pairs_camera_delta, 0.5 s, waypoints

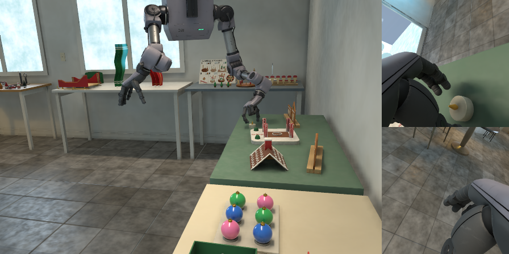R -264 -112 1433, 7 99 10, -93 3 37, 96, tips 15 -12 123, 26 105 124, 5 106 125, -16 106 122, -40 102 103. L 349 -39 1812, 15 99 -1, 93 -14 35, 55, tips 15 -12 124, 24 -82 126, 5 -82 125, -11 -40 66, -27 -38 59. Base. Camera 1299, -5 -96 -26

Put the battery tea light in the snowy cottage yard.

R: position x=+0 y=+0 z=+0 | L: position x=+1 y=+19 z=+5 rotation rx=+0.3 ry=-0.2 rz=+0.3 thumb thumb_x=+0 thumb_y=+0 thumb_z=+0 index index_x=+0 index_y=+0 index_z=+0 middle middle_x=+0 middle_y=+0 middle_z=+0 ring ring_x=+0 ring_y=+0 ring_z=-1 little little_x=+0 little_y=+0 little_z=+1 | base forward=+0 left=+0 turn_left=+0.0
